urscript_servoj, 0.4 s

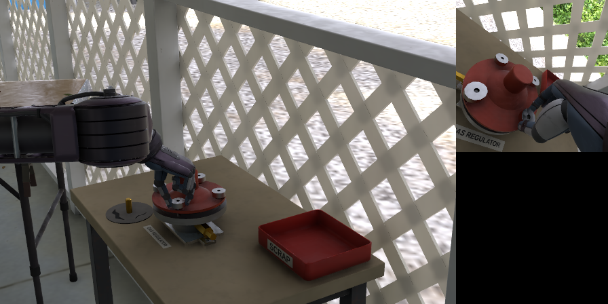R joints 109 68 -120 127 50 -79 99, 454 -282 84, 0 0 -100, 84 -54 0, 8, tips 16 26 104, 13 55 105, 6 37 53, -9 36 47, -18 36 43. Torso joints 623. Base. Camera -300 -1114 613, 68 64 -36, 67 -74 -3
servoj([1.9047, 1.1875, -2.0937, 2.2251, 0.8769, -1.3794, 1.7232])
rq_move(230)
set_thumb([0.016, 0.026, 0.104])
set_index([0.013, 0.055, 0.105])
set_middle([0.006, 0.037, 0.053])
set_ring([-0.009, 0.036, 0.047])
set_little([-0.018, 0.036, 0.043])
set_torso([0.623])
set_base([0.000, 0.000, 0.0000])

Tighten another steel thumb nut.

servoj([2.0355, 1.0441, -2.2793, 2.1911, 0.9581, -1.4252, 2.0050])
rq_move(255)
set_thumb([0.021, 0.065, 0.080])
set_index([0.022, 0.015, 0.079])
set_ring([-0.009, 0.035, 0.047])
set_little([-0.018, 0.035, 0.043])
set_torso([0.625])
set_base([0.000, 0.000, -0.0006])
